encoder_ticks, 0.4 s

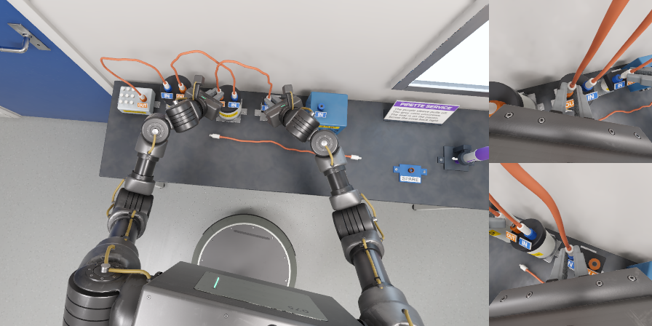R joints 34 -1 -35 68 -31 -44 27, 651 55 168, 53 50 -69, 69 -72 0, 12. L joints 18 17 -7 95 -47 -53 42, 627 229 188, 67 -25 -70, -34 -94 1, 14. Torso joints 889. Base. Camera 259 53 1186, 16 4 -99, 22 -98 0
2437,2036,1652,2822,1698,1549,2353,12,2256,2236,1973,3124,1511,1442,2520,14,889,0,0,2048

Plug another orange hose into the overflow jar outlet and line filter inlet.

2447,2026,1647,2762,1707,1575,2338,0,2257,2236,1957,3083,1548,1459,2487,0,888,0,0,2048
